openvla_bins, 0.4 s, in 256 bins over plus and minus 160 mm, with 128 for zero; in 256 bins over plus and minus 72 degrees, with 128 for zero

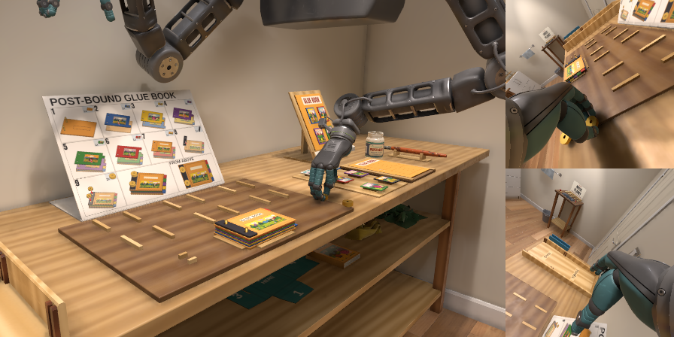R -330 -300 781, 0 97 24, -69 17 -71, 96, tips 15 -12 123, 21 106 124, 4 106 125, -13 107 122. L 176 62 1011, 0 97 25, 62 -20 76, 19, tips 16 -30 124, 24 -64 125, 7 -64 125, -10 -41 59. Base. Camera 333, 0 -97 -24

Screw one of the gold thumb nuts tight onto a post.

128 128 128 128 128 128 255 128 128 128 128 128 128 128 128 128 128 128 128 109 108 96 128 118 126 10 128 126 128 128 129 129 128 130 128 128 128 127 128 128 128
